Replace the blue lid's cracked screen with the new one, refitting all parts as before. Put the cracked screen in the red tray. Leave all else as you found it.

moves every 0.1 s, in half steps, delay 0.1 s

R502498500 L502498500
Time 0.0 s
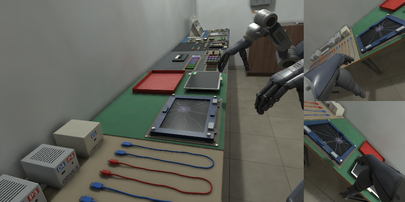C525 R587576480500600500401500517096t515488623i521606624m504606625r487607622l472604602e664575506 L582572377500600500599500483096t515512623i521394624m504394625r487393622l472396602e636564314

Lm500502500
Li498500500m500519499r500511501l500502501
Li496500500m500544485r500542494l502524507
Li495500500m501555462r502563467l506554496
Lm502541456r503551448l507561468
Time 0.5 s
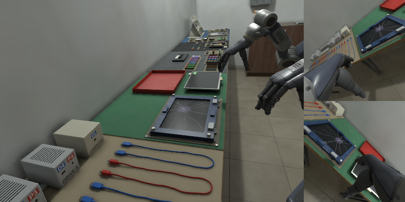C525 R587576480500600500401500517096t515488623i521606624m504606625r487607622l472604602e664575506 L582572377500600500599500484086t515512623i518395624m504428617r487422620l473411608e636564314

Li498500500l505539455
Lm501504487l501511465
Lm501501494l500499484
Lm500500495r500499495l500499494
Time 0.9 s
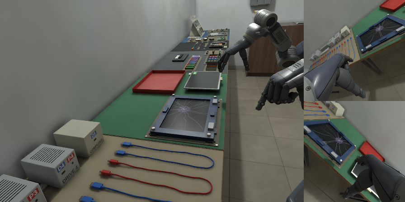C525 R587576480500600500401500517096t515488623i521606624m504606625r487607622l472604602e664575506 L582572377500600500599500484072t515512623i516395624m506456579r490460571l478462564e636564314

Rm500498500 Ll501500497
Ri498500500m500481499r500489501l500498501
Ri496500500m500456485r500458494l502476507 Lr500500499
Ri495500500m502445462r502437467l506446496
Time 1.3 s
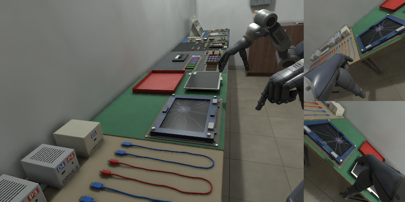C525 R587576480500600500401500517096t515488623i520606624m504594625r487600622l472602603e664575506 L582572377500600500599500484072t515512623i515394624m506456574r490459567l479461560e636564314

Rm502459456r503449447l507439468
Ri498500500m502482469r502476456l505461455
Rr501496479l501489465
Rm500499494l500501484
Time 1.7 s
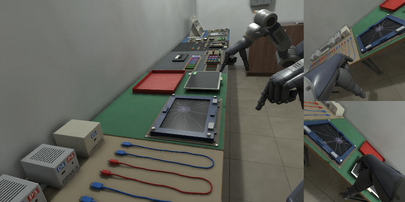C525 R587576480500600500401500517071t515488623i516604624m506544580r490539572l479538570e664575506 L582572377500600500599500484072t515512623i515394624m506456574r490460566l479461560e636564314

Rm500500495r500500498l500501494
R502494500r500501496l501500497 L502494498
R502480500e498482500 L502480498e500482500
R502464498r500500498e500464500 L502464500e500466502
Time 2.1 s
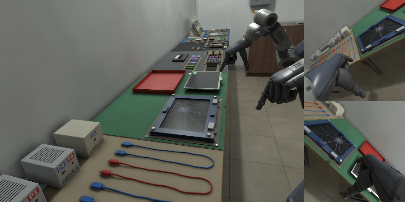C525 R587574480500600500401500517072t515488623i516605624m506544574r490540567l479539560e664574506 L582570377500600500599500484072t515512623i515394624m506456574r490460566l479461560e636563314

R502458498r500500499e500458498 L502458500e500458502
R502464500e502464498 L504464501e502464500
R502478500e502476498 L502478500e502476500
hold
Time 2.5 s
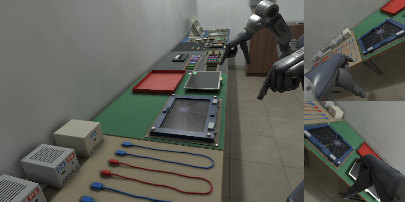C525 R587567480500600500401500517072t515488623i516605624m506544574r490540566l479539560e664567506 L582563377500600500599500483072t515512623i515394624m506456574r490460566l479461560e636556314

hold
hold
hold
hold
R488522465500478498500t500508501i500492501 L481530513500518500500t500492502i500508502
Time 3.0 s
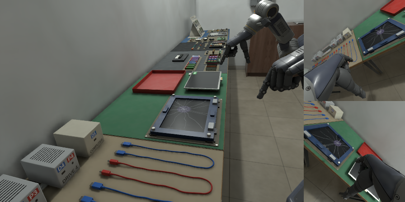C525 R587567480500600500401500517072t515488623i516605624m506544574r490540566l479539560e664566506 L582563377500600500599500484072t515512623i515394624m506456574r490460566l479461560e636555314

R472548432503458496500t500512501i500489501 L460564527500534500500t500488501i500511501
R464562420503450496500t500512501i500487501 L451578532500542500500t500489501i500512501
R464560420501450496500t500510497i499487491 L451576532500542502500t500490498i500512494
R466558418501450496500t500511492i500486486 L453576532502542502500t500491493i500513487e499516514
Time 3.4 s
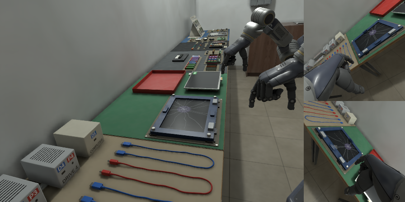C525 R581577467503600502401503487053t515500624i515592625m506544574r490540566l479539560e661568501 L573576382501600499592499460053t515500624i516407625m506456574r490460566l479461560e639561316

R466558418500448498500t501513483i501488483 L453576534502542502500t500488486i501512483e493510517
R466558418500448498500t500510485i501490490 L453574534502542502500t501489484i501510488
R466558420502450498500t500511490i501491496 L453572532502542502500t501488489i501510495
R469554425503450496500t500509496i500496499 L460564527500542502500t501488494i501510499
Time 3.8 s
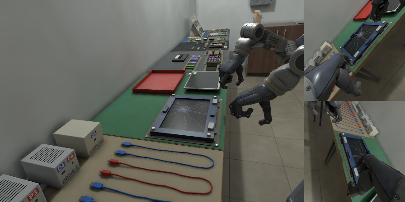C525 R574589451505600504411506455031t516514610i516576608m506544574r490540566l479539560e656567497 L564591388501600500577499437033t516487612i516423609m506456574r490460566l479461560e637562320

R472548434501450496500t500503499i500497500 L470550521500540502500t501490498i501505500
R478538445500450498500t501503500 L483526513502524502500t501491499i501505500
R483528458500452498500 L495506505t500499500i500504499l500500499
R492512476500470500500t500498500 Lt500492496i502514493m500500498r500500497l500500498
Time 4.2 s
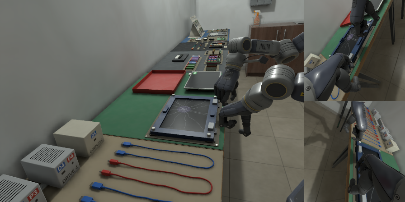C525 R568600436506599508438510422021t516522607i517571608m506544574r490540566l479539560e645561486 L557602393500600500558500419014t517473606i518432608m506456574r490460566l479461560e632562326

Rt500504498i501494498m500500499r500501499l500500498 Lt500501500i500502500m501500500r499500500l500500499
Rt500501500i500499500m501500500r500501500l500500499 Lt500499501m500500501l500500501
Rt501505499i501496499m500500499r500500499 Lt500496499i500503500m500500501r500500501l500499500
R502500502t500499501i499503501m500500501r500500501l500500501 Lt502483493i503516492m500500497r500500497l500499498
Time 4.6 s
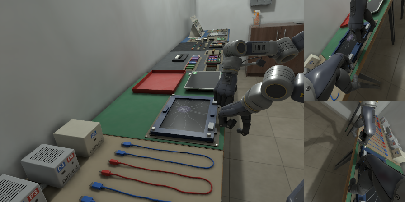C525 R567601434505599509445510417017t517524606i517568607m506544574r490540566l479539559e645561485 L557602393500600500558500419010t517472606i518437607m506457574r490460566l479461559e632562326

Lt500500501i499498501m500499500r501500500l501500500
L504498501t500505503m500500501r500500501l500501501
Ri500501500 Li498489505l500500501
Lt500504501l500500501
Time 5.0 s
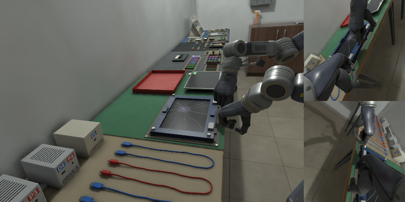C525 R567602434505599509445510417019t517523607i517570608m506544574r490540566l479539560e645561485 L557602393500600500558500419004t518467605i518439607m506456573r490460565l479461559e632562326

hold
hold
B502501499
B508503497
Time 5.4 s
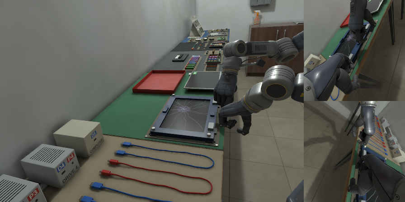C525 R567602434505599509445510417019t517523607i517570608m506544575r490540566l479539560e645561485 L557602393500600500558500419009t518470606i518436608m506457574r490460566l479461560e632562325

B517506494
B526509490
B534511487
B541513485
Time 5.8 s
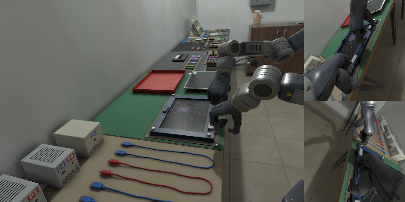C525 R559601436505599509443510419019t517523607i517570608m506544575r490540566l479539560e639561485 L548601395500600500556500417009t518470606i518436608m506457574r490460566l479461560e624562326

B546515483
B550516481
B552517480
B552517480
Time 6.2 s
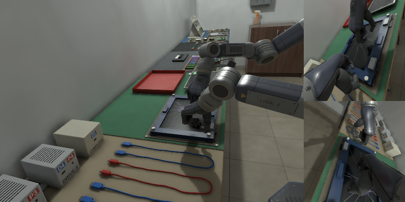C525 R536601442506599508438510422019t517523607i517570608m506544575r490540566l479539560e618561487 L523602402500600500551500414009t518470606i518436608m506457574r490460566l479461560e592562329

B551516481
B549516482
B545515483
B539513485
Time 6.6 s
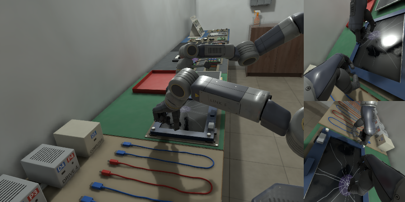C525 R518602448506599508434510426019t517523607i517570608m506544575r490540566l479539560e604561488 L503602409500600500547500412009t518470606i518436608m506457574r490460566l479461560e572562331

B532510488
B525508491
B516506494
B507503497
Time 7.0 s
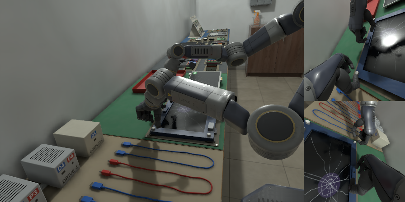C525 R505602453507599508431510428019t517523607i517570608m506544575r490540566l479539560e591561491 L489602414500600500544500410009t518470606i518436608m506457574r490460566l479461560e552562335

hold
hold
hold
hold
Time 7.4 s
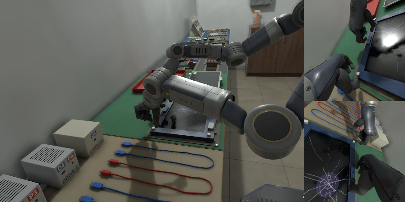C525 R506601453506599508431510428019t517523607i517570608m506544575r490540566l479539560e591561490 L489601414500600500544500410009t518470606i518436608m506457574r490460566l479461560e552562335

hold
hold
hold
hold
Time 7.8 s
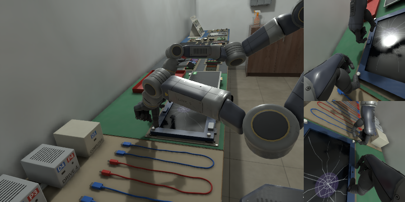C525 R505602453507599508431510428019t517523607i517570608m506544575r490540566l479539560e591561490 L488602414500600500544500410009t518470606i518436608m506457574r490460566l479461560e551562335

hold
hold
hold
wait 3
R502504500 L502514500
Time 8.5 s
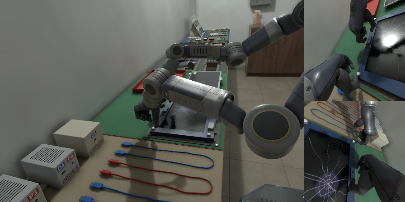C525 R505601453507599508431510428019t517523607i517570608m506544575r490540566l479539560e591561490 L489602414500600500544500410009t518470606i518436608m506457574r490460566l479461560e551562335

R502508500 L502528500
R504510499 L504528501
R504510499 L504520499
R504512501 L502514500
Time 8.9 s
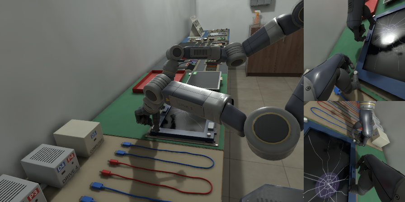C525 R505603453507599508431510428019t517523607i517570608m506544575r490540566l479539560e591562490 L489607414500600500544500410009t518470606i518436608m506457574r490460566l479461560e553564336

R504510501 L502508500
R502506500500498500500
hold
R502498500500500500500
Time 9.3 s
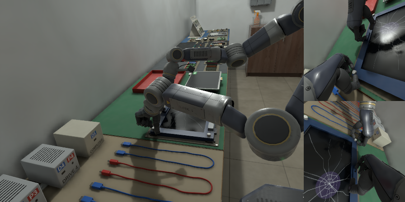C525 R505605453507599508432510428019t517523607i517570608m506544575r490540566l479539560e591562490 L489608414500600500544500410009t518470606i518436608m506457574r490460566l479461560e553565336

hold
Lt500496500i500504500
L502500500t500495500i501505500
Li501505500
Lt500499500i501505500
Lt500503500i500505500
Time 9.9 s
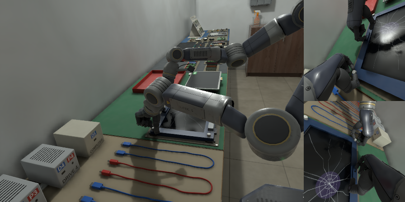C525 R505605453507599508432510428019t517523607i517570608m506544575r490540566l479539560e591562490 L489608414500600500544500410004t518467607i518440608m506457574r490460566l479461560e553565336

Lt500502500i499500500
Lt500497498i500503498m500500499r500500499l500500499
Lt501492496i501506496m500500497r500500497l501500497
Lt501490495i502508495
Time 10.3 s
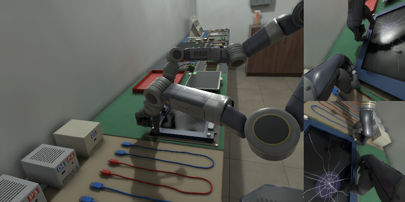C525 R505605453507599508432510428019t517523607i517570608m506544575r490540566l479539560e591562490 L489608415500600500544500410003t517467606i518443607m506457574r490460566l478461559e553565336

R502502498 Lt501492496m500500497r500500497l501499497
R502506498 L502498498t501491496i502510495m500500497r500500497l501500497
R504508501 L502496498m500500497l500500498
R504512501 L502494500m500500497r500500497l500500498
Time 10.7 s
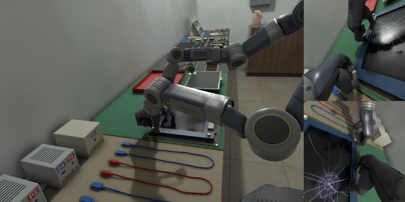C525 R505606453507600508432510428019t517523607i517570607m506544575r490540566l479539560e591562490 L489608414500600500544500410001t518466606i519443607m506457569r490460562l479461555e553565336

R504514501 L502494500m500500497r500500497l500500498
R506516501i499502502 L502492500
R506516503i499503503 L502492500m500500497r500499497l500499498
Ri499503504 L502492500
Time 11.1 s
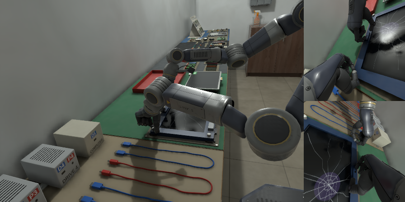C525 R505606453506600507432509428018t517523607i517568605m506544574r490540566l479539560e592563489 L489608414500600500544500410001t518466606i519443608m506457566r490460559l479460553e553565336

Ri499504505
Lt500492496m500499498r500499499l500499499
Ri498505505
Ri498506505
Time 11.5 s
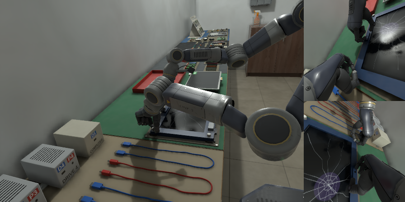C525 R505606453505600506432508428018t517523607i517568606m506544574r490540566l479539560e592563489 L489608414500600500544500410001t518466606i519442609m506456563r490459557l478459551e553565336

Lt501490495i502513491m500499500r499498499
R506518503i498507505 Lt501485492i503517488
R506520503 Li503517487
Ri498508505 Lt502483491i502519487
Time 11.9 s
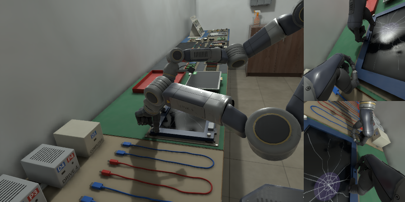C525 R505606453505600506432508427018t517523607i517568606m506544574r490540566l479539560e592563489 L489608414500600500544500410002t517465606i519443609m506455563r490457556l478459551e553564336

R507522503
R506524503i498509505
Li504519486
Ri498509506 L500492500
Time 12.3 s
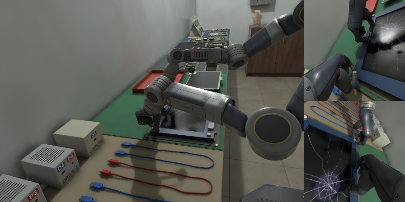C525 R505606453505600506432507427018t517523607i517569607m506544575r490540566l479539560e592563489 L489607415500600500543500410002t517466607i518443609m506455563r490457556l478459551e553564336

Ri498510506 L500488500
hold
Ri498511506 L500498500
hold
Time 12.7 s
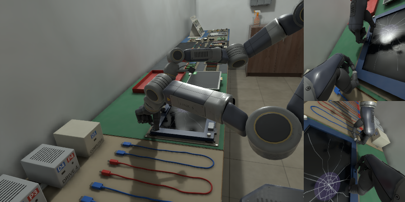C525 R505606453505600506432507427018t517523607i517569607m506544575r490540566l479539560e592563489 L489606414500600500544500410002t517466607i519443609m506455563r490457556l478459551e553564336

hold
Ri497512506
hold
L498502500
Ri497513507
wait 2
R506518501i497514506 L500498502t503486493i503516488
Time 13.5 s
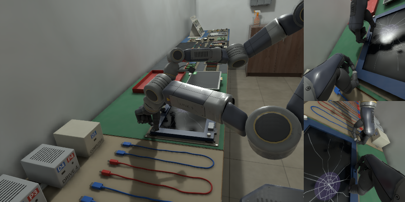C525 R505606453505600506432507427018t517523607i517569607m506544575r490540566l479539560e592563489 L489606414500600500544500410002t517466607i519443609m506455563r490457556l478459551e552564336

R506510501 L498496498500498500500t503489494i502513490
R504504501 L492496476500484500500t503491496i502512492
R502500500 L488500453500468500500t502492497i502510493
R502500498 L488502447500460500500t501493497e522510470
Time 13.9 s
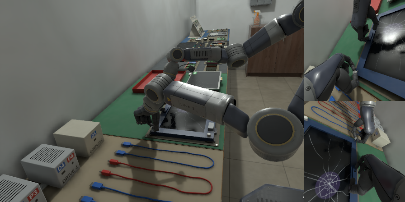C525 R505605453506600506432509427021t517523607i516574610m506544575r490540566l479539560e592563490 L487605411500600500551500414002t518466607i520443609m506455563r490457556l478459551e553564335

R504504499i498507503 L489502451500460500500t501494498i500509494
Ri499504501 L491506462500462500500
Ri499502500 L493512470500466500500i499508495
Ri500501500 L497524483498480500500t501494498i500507495
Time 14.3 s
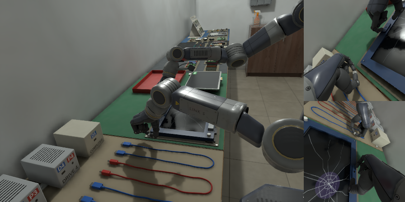C525 R505604453506600507432509428023t517523607i515578611m506544575r490540566l479539560e591563490 L485607401500600501576501435002t518467607i519444608m506455563r490457556l478459551e559568329

Rt500501500i500499500 L499532494
Ri500498499 L502526500i501507496
Ri500497499 L502514500t501495498
Ri501496499 L502506500
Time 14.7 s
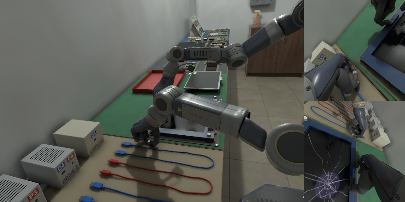C525 R505605453506600507432510428022t517523607i516576610m506544575r490540566l479539560e591563490 L484612400500600500578500437003t518467607i518444608m506455563r490457556l478459551e561570330

Ri501496499 L504504501i501506496
Ri500496499 Lt500497499i501504498m500501501r500500501l501500501
Ri500497499 Lm500501503r500501502l501501502
Ri500498499 Lr500501503
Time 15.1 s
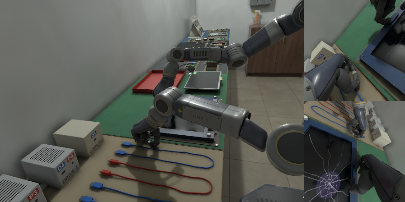C525 R505605453507599508432510428019t517524607i517571608m506544575r490540566l479539560e591563490 L484613400500600500577500437003t519467607i519444608m506455564r490457557l478459552e561570330

Lt500496498
Lt500495498i501505497
Lr500500499
Lt500495498i501506497m500500499l500499499
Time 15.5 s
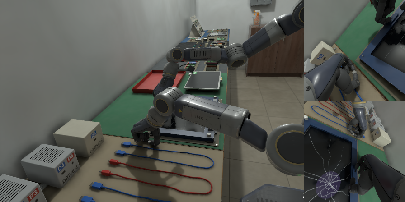C525 R505606453507599508432510428018t517524607i517570608m506544575r490540566l479539560e591563490 L484613400500600500577500437002t518467607i519444608m506456566r490458559l479460553e561570330

R502496500 Lm500499498r500499498
Lr500499498l500499498
Lm500499498
hold
hold
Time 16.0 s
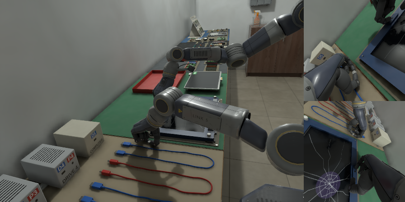C525 R505605453507599508432510428018t517524607i517570608m506544575r490540566l479539560e591563490 L484613400500600500577500437003t518467607i519444608m506455563r490457556l478458551e561570330

R521488494 Lt500497499i500503498
R543476486 Lt500500501i500501500m500500501
R570482476 Lt500502500i500498500
R591494468e554540516 Lt500503500i500497500
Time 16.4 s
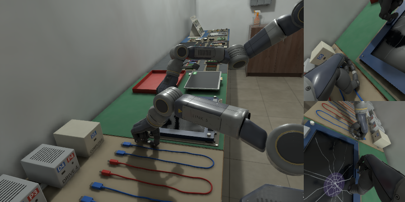C525 R511602451507599508432510428018t517524607i517570608m506544575r490540566l479539560e594565491 L484613400500600500577500437003t518467607i518443608m506455563r490457556l478458551e561570330

R600500466 L502500500t500505501i500496500
R598498465 L502496500t500505500i499493500m500501502r500501502l500501501
R596500465 L502480500t499504500i499493500m500501505r500502504l501503503
R594500467 L500464500t499501499i499496500m500500506r500501503l501502505
